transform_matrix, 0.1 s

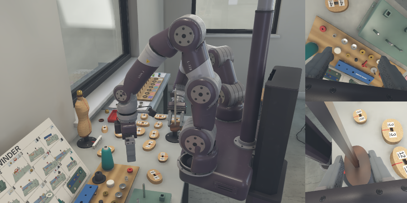R 331 -229 78, -22 73 -65, 96 28 -2, 51. L 294 232 217, 0 0 -100, -63 78 0, 94. Base. Camera -178 877 756, 46 -79 -41, -87 -49 -3
right matrix: -0.167 0.960 -0.222 0.331 0.625 0.278 0.730 -0.229 0.763 -0.017 -0.647 0.078; gripper: 0.051
left matrix: -0.780 -0.626 0.001 0.294 -0.626 0.780 -0.003 0.232 0.001 -0.003 -1.000 0.217; gripper: 0.094
base: 0.000 0.000 0.000

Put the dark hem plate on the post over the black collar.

right matrix: -0.176 0.961 -0.215 0.333 0.625 0.278 0.730 -0.229 0.761 -0.006 -0.649 0.079; gripper: 0.066
left matrix: -0.780 -0.626 0.001 0.294 -0.626 0.780 -0.004 0.232 0.002 -0.004 -1.000 0.217
